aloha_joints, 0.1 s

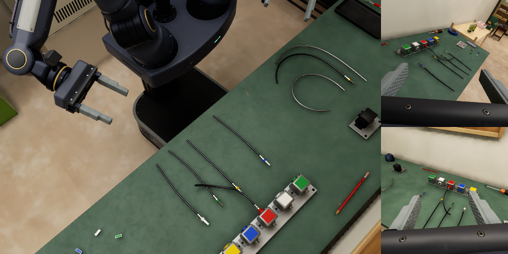R joints 37 -17 -36 113 57 80 58, 287 -439 1195, 89 33 -32, 38 -92 11, 73. L joints 2 2 -8 127 73 58 67, 398 93 1148, 39 -89 -25, -85 -45 26, 110. Torso joints 537. Camera 696 -573 1859, -33 28 -90, 74 68 -5
[0.032, 0.042, -0.146, 2.221, 1.276, 1.009, 1.164, 1.00, 0.643, -0.290, -0.622, 1.969, 0.993, 1.388, 1.006, 0.66, 0.537]

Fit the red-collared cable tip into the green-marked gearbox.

[0.033, 0.038, -0.147, 2.222, 1.273, 1.011, 1.167, 1.00, 0.642, -0.229, -0.523, 1.980, 0.944, 1.228, 1.134, 0.32, 0.537]
